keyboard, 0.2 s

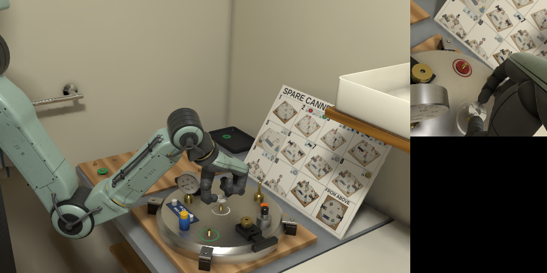R 58 612 977, 1 100 0, 81 -1 59, 13, tips 23 33 129, 24 78 131, 8 53 79, -14 50 70. Base. Camera 696, 1 41 91, 100 -3 0

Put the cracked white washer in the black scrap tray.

> d3 r25 w22 q2 x13 middle 0 1 -1 ring 0 1 -2
